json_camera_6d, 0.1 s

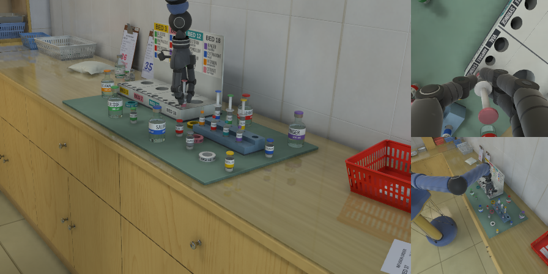R -79 -138 1680, 1 93 38, 37 -35 86, 3, tips 0 -14 176, 15 9 177, -15 14 178. Base. Camera 544, 4 -94 -34
{"arm": {"position": [-0.079, -0.138, 1.680], "rotation": [-0.928, -0.129, 0.350, 0.373, -0.354, 0.858], "gripper": 0.003, "thumb": [0.000, -0.014, 0.176], "index": [0.015, 0.009, 0.177], "middle": [-0.015, 0.014, 0.178]}, "base": [0.000, 0.000, 0.000]}

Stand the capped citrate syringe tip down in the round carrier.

{"arm": {"position": [-0.079, -0.138, 1.681], "rotation": [-0.925, -0.132, 0.357, 0.381, -0.352, 0.855], "gripper": 0.004, "thumb": [0.000, -0.015, 0.176], "index": [0.015, 0.010, 0.177], "middle": [-0.015, 0.015, 0.178]}, "base": [0.000, 0.000, 0.000]}
